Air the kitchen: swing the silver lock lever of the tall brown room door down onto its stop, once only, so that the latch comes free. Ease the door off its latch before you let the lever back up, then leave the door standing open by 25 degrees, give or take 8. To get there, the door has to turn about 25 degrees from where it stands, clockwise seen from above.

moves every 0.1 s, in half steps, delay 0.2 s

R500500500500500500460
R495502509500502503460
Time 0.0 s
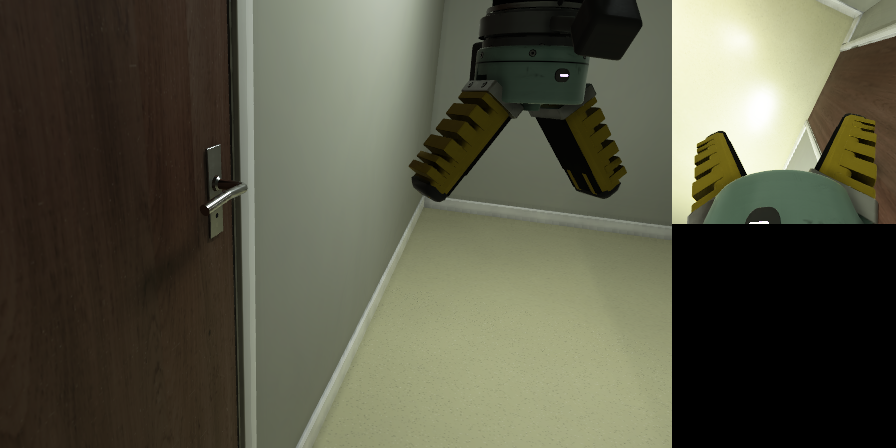C521 R535529338501599490402499480087e553481379

R486506520501504508460e518516507
R480508530501506511500e539534497
R473512540501510514500e557544488
R468518557504514517460e562542489
R463522568506516521462e559538492
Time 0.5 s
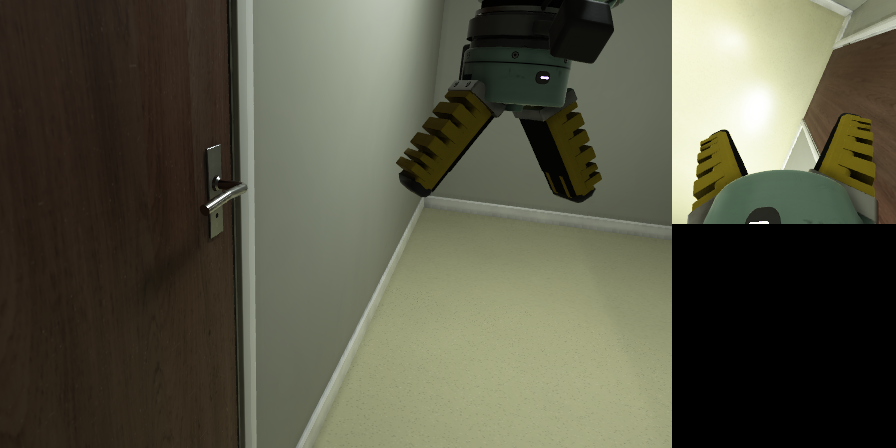C521 R531530344494599490401492485078e560486380

R458522574506516524500e548538493
R454522579506516526500e541540498
R450524586508518528500
R448526592507520529500
R443526598507522532500
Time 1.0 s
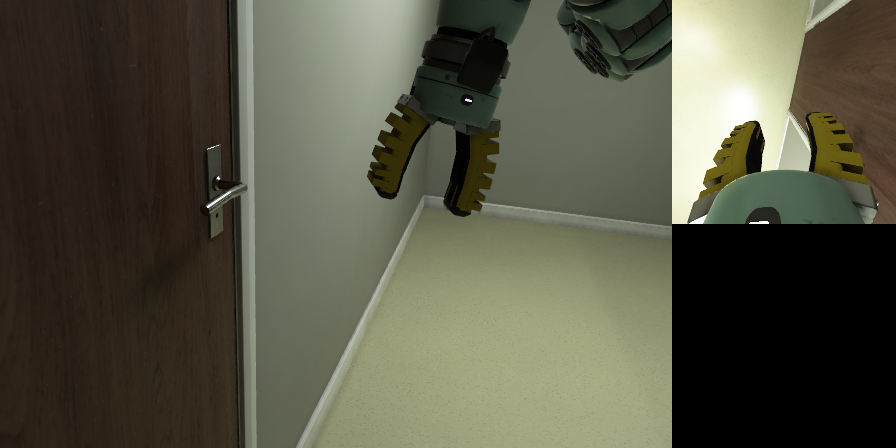C521 R520535362474597495403474498042e570496379

R440526601506522534500e508556531
R440524601506522534500
R440524598506522534500
R440526598506522534500
R440524598506522534500
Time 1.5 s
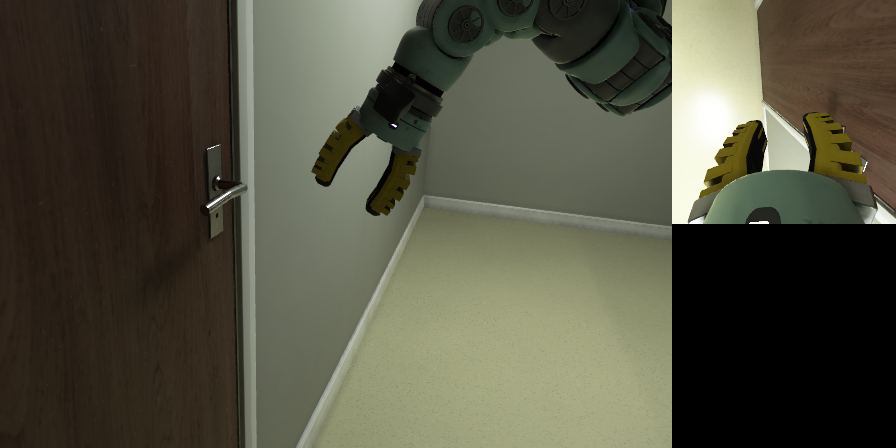C521 R506542387450586507415450514042e571508387

R441524600506522534500
R441524597504522535500
R446524591504520532500
R455520575504516527500
R467512554502512520500
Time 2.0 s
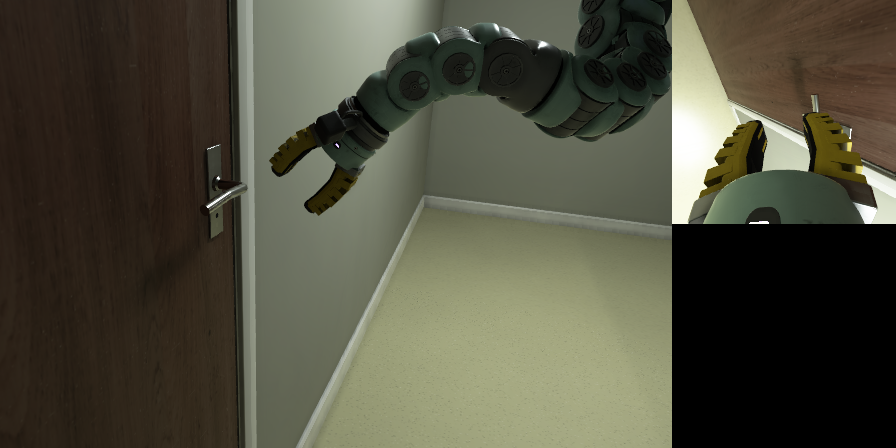C521 R493548409433571521433430525042e569517396

R482506527
hold
hold
hold
hold
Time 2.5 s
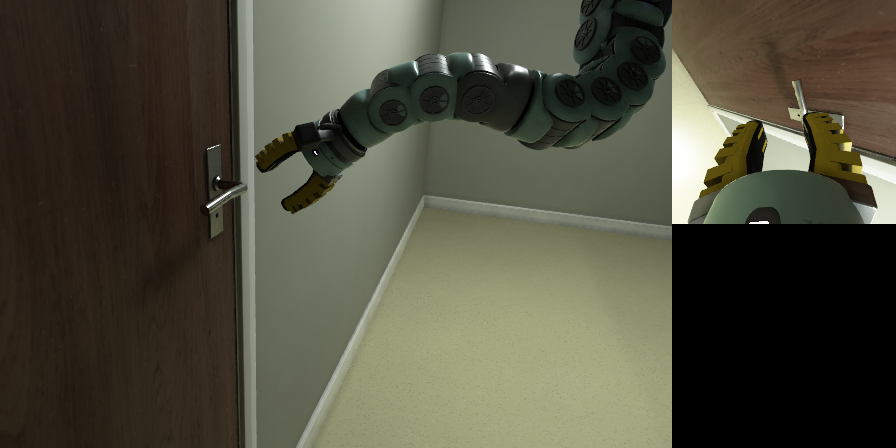C521 R487550419427563526443423528042e566522403

R500498500502500501500
Re500506497
Re498512496
Re497514495
Re495516493
Re494518492
R498498499e492520491
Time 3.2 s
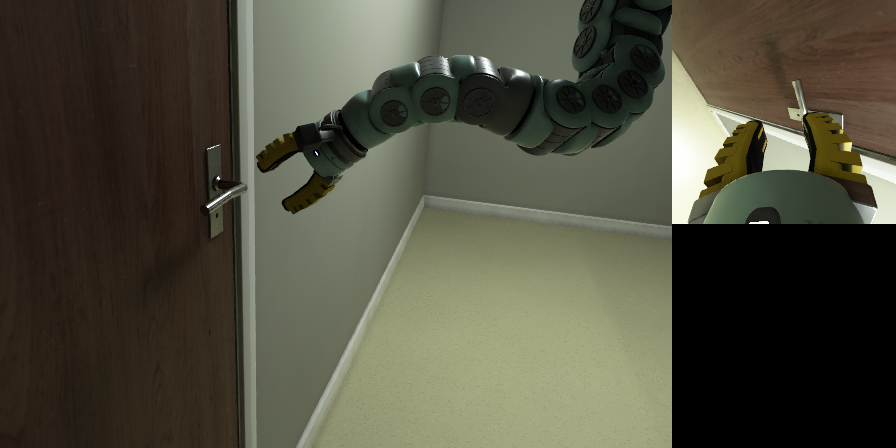C521 R487550419427563527443422528042e566525402

Re492520491
Re491522492
Re491522492
Re491522492
Re489520491
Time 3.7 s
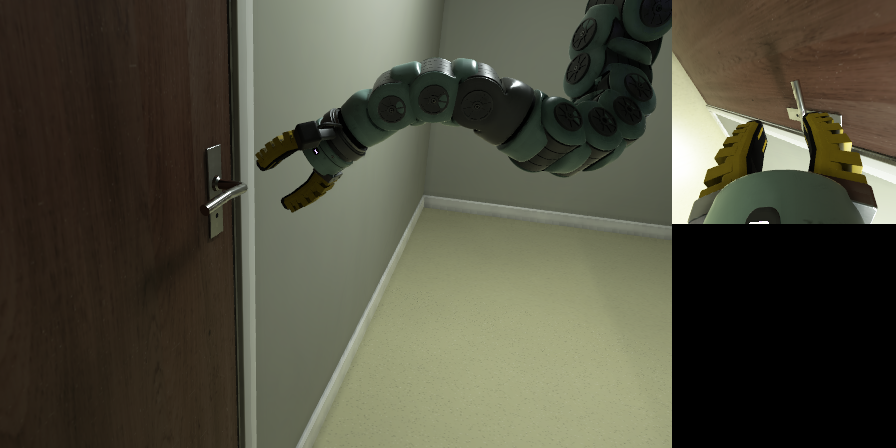C521 R487550419427563526444422528042e565529400

R497500500e488520492
Re488520492
Re488520492
Re488520492
Re490516494
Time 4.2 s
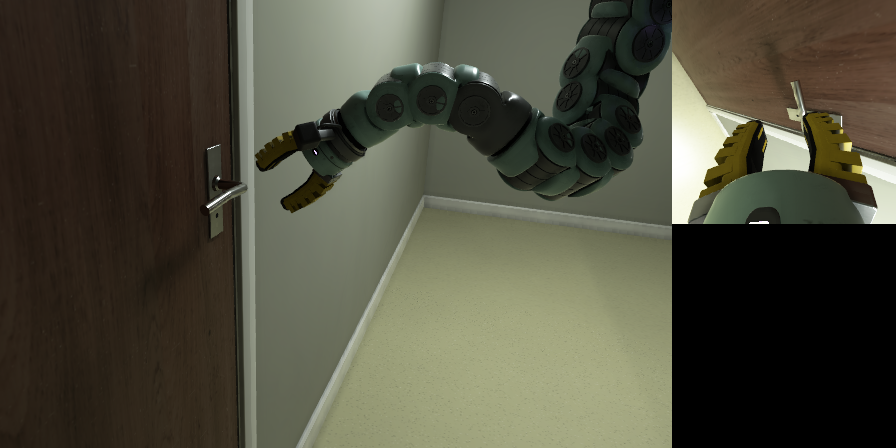C521 R487550419427563526444422528042e562536398

Re491512498
hold
Re497504500
hold
hold
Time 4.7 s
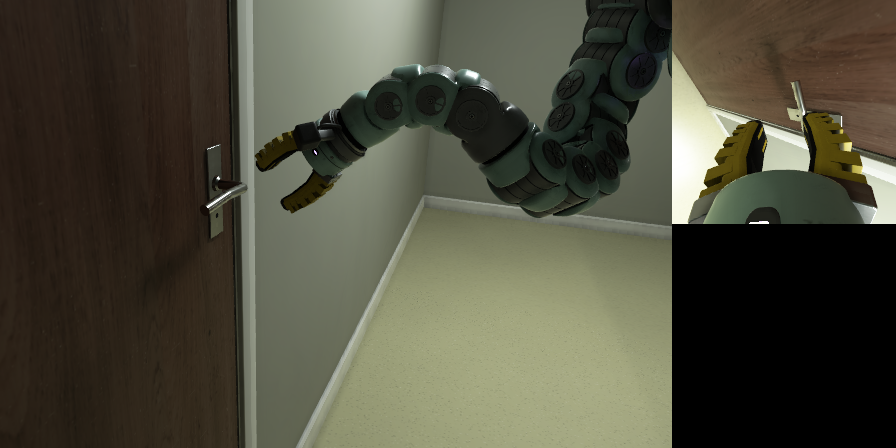C521 R487550418427563526443422528042e560538397

hold
hold
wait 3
R500502500
hold
hold
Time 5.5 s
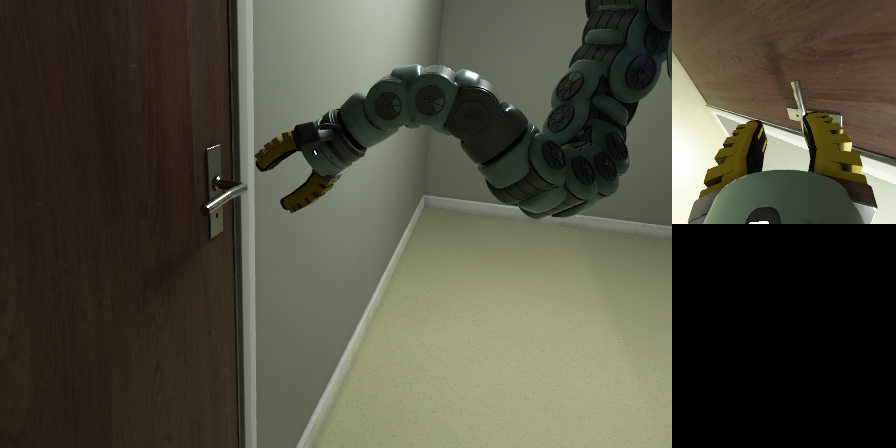C521 R487550419427563527443422528042e560538397

R477512515503498505500
R454522529509496511500
R440530536513496516500
R439530532513494516460
R438532529514494517460
